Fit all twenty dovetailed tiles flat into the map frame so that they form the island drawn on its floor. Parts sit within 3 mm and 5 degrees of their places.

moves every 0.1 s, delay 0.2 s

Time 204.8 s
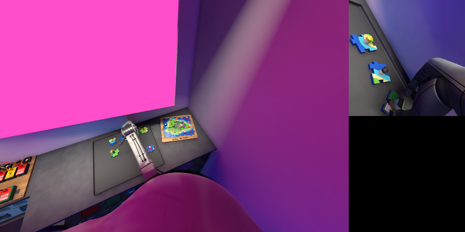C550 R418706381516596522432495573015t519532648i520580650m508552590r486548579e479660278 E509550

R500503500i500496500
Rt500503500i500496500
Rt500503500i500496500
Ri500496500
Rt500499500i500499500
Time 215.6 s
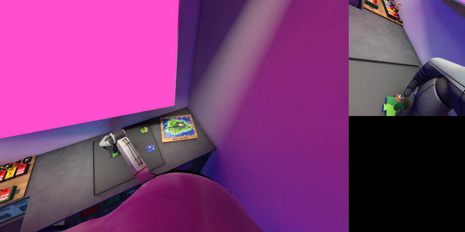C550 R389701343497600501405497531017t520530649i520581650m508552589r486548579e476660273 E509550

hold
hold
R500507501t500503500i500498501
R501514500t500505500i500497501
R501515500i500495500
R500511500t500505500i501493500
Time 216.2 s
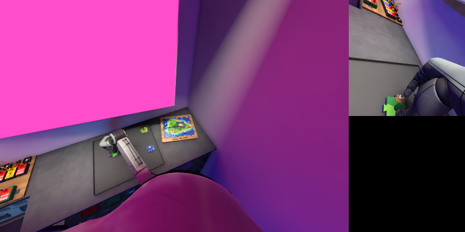C550 R389705344496600501405496531014t520533649i520580651m508552589r486548579e476660273 E509550

R500507500t500505500i501493500
Rt500505500i501494500
Rt499505500i500493500
Rt499505500i500494500
Rt500502499i501497499
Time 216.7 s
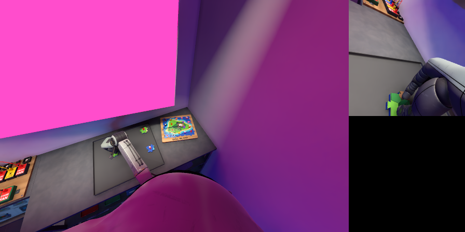C550 R389708344496600501405496531003t520540649i521571651m508552589r486548579e476660273 E509550

Rt501506497i501494497m500500499r500500499
Rt501511496i502490496m500500496r500500496
Rt501512496i502488496
Rm500500496r500500496
Rm500500496r500500497
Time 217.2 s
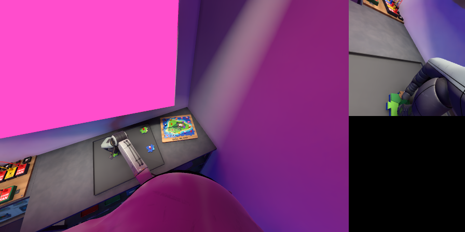C550 R389708344496600501405496531001t520540648i522570650m508552587r486548577e476660273 E509550

R500499500t501511497m500500496r500500497
R500497500m500500496r500501497
R500492500
R500485500m500500496r500501497
R500479500
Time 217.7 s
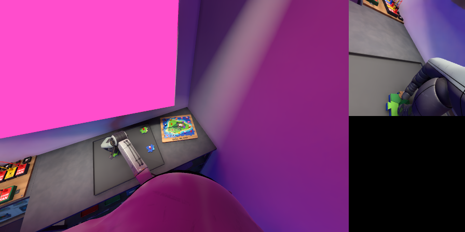C550 R389706344496600501405496531001t520541648i522569650m508553580r486549572e476660273 E509550

R500475500t502511497m500501497r500501497
R500478500
R500483500
R500491500m500501499r500502499
hold
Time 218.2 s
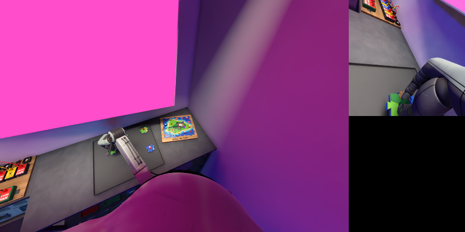C550 R389696343496600501405496531001t520541648i522569650m508554577r486550568e475660274 E509550

R500500500
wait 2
R503499502500501500500
R509498504500503500500
R522499509500508500500
R536499516500514500500
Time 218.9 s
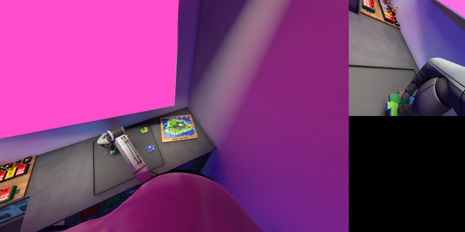C550 R389694344496600501405496531002t520541648i522569650m508554576r486552567e475660275 E509550

R549500522500519500500
R557500525500523500500
R561500526500524500500
R562500527501525500500
R562501527501525499500
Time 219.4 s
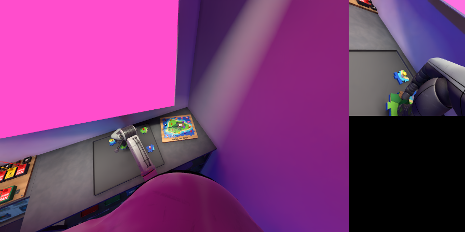C550 R411694353496600502418496558002t520541648i522569650m508554576r486552567e485663269 E509550

R562500527500524499500
R562500528501525499500
R562501528501525499500
R562500528501525499500
R562499528500525499500
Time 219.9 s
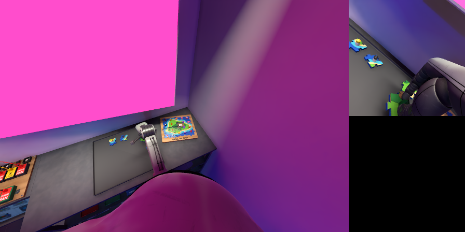C550 R449694369497600504458495591002t520541648i522569650m508554576r486552567e494666264 E509550

R562499528500525499500
R562500528501525498500
R561500528501525498500
R560499527501524499500
R555500525500522499500
